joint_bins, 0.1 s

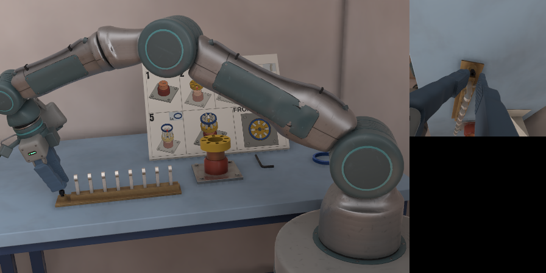R joints -67 54 56 -18 80 165, 360 601 53, 21 -26 -94, 97 -1 22, 18. Torso joints 69. Camera -712 408 491, 94 -14 -32, -16 -99 -4

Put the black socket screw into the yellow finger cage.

128 126 133 128 124 129 51 128
